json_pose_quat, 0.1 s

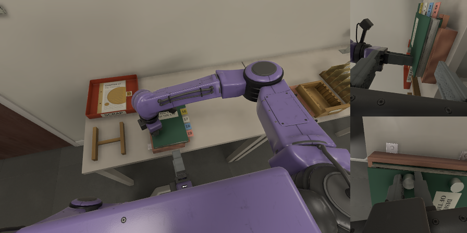R 404 17 77, 0 0 -100, 96 30 0, 21. L 261 -51 97, 100 2 -6, -6 0 -100, 94. Base. Head -12 60. Camera 115 -14 685, 48 -10 -87, -21 -98 0
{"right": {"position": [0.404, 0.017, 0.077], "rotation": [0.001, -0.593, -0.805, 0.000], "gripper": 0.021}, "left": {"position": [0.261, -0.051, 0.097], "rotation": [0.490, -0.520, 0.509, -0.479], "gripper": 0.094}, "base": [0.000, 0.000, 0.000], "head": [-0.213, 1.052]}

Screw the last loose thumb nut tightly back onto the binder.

{"right": {"position": [0.404, 0.017, 0.078], "rotation": [0.001, -0.833, -0.553, 0.000], "gripper": 0.000}, "left": {"rotation": [0.491, -0.521, 0.508, -0.479]}}
